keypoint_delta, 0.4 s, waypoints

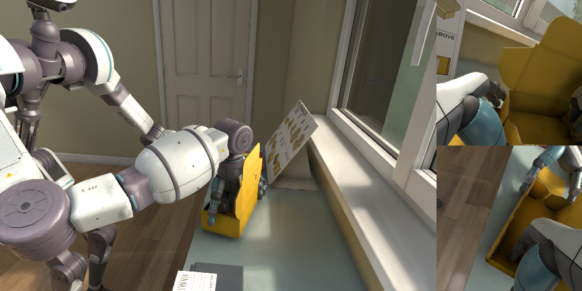R 5 484 608, -23 82 -53, 32 57 75, 48, tips 21 6 153, 22 96 155, 9 54 93. L 86 511 800, -20 57 -79, -97 1 25, 113, tips 24 4 153, 30 -130 152, 6 -130 152. Base. Camera 1346, 1 39 92, 100 -1 0

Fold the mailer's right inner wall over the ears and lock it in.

R503505505500499502496495494t500501500i500501500m500500501 L501501503518499495482499504t499485504i499515505m500512503 B500500500
